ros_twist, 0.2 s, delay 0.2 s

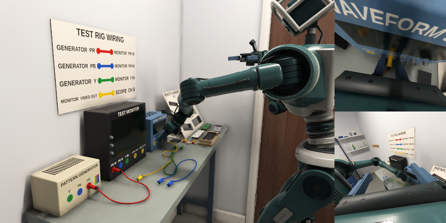R 380 -169 466, 28 96 -7, 96 -28 0, 110. L 630 167 49, 60 18 -78, 28 -96 -1, 26. Base. Camera -155 1065 427, 63 -75 -19, -77 -64 1

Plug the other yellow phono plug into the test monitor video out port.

right_twist: {linear: {x: 0.000, y: 0.000, z: 0.000}, angular: {x: 0.00, y: 0.00, z: 0.00}}
right_gripper: {position: 0.110}
left_twist: {linear: {x: -0.058, y: 0.008, z: 0.069}, angular: {x: 0.00, y: 0.00, z: 0.11}}
left_gripper: {position: 0.026}
cmd_vel: {linear: {x: 0.000, y: 0.000}, angular: {z: 0.00}}
